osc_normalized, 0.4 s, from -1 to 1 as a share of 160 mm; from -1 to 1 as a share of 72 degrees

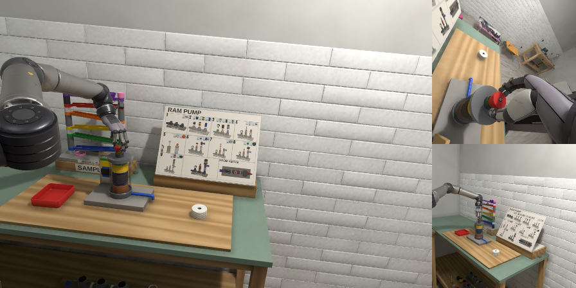R 471 -353 227, 1 0 -100, -91 -43 -1, 37, tips 13 14 105, 20 63 105, 6 64 106, -8 36 48. Base. Camera -521 -266 611, 85 -40 -34, -40 -91 9

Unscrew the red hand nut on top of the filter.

[-0.001, -0.004, -0.005, 0.003, 0.002, -0.715, 0.02, 0.000, 0.000, 0.000, 0.000, 0.006, 0.000, 0.000, 0.000, 0.000, 0.000, -0.006, 0.026, 0.000, 0.000, 0.000]
